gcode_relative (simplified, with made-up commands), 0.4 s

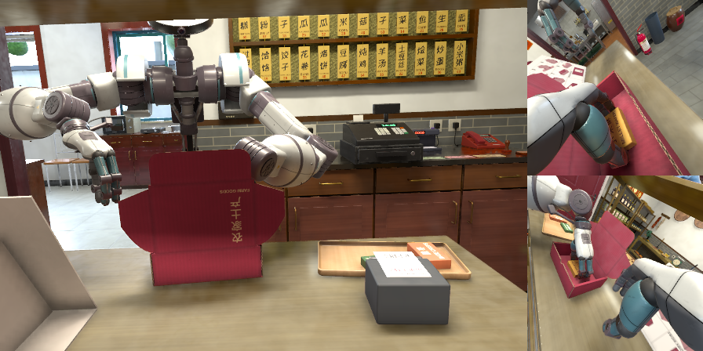R 672 -207 177, 13 7 -99, 86 50 15, 66, tips 21 15 153, 30 101 155, 6 101 155. L 751 27 32, 13 -1 -99, 9 100 0, 84, tips 21 -6 153, 30 -110 155, 6 -110 155. Base. Camera 1620 1 386, -96 18 -19, 19 98 -4

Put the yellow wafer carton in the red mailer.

T1 G91 G1 X0.0 Y0.0 Z0.0 A0.0 B0.0 C0.0 S66.2
T2 G91 G1 X0.5 Y0.0 Z-3.7 A0.0 B0.0 C0.0 S69.7
T2 M100 (thumb) -0.1 7.6 -0.2
T2 M100 (index) 0.0 -5.1 -0.1
T2 M100 (middle) 0.0 -2.9 0.1
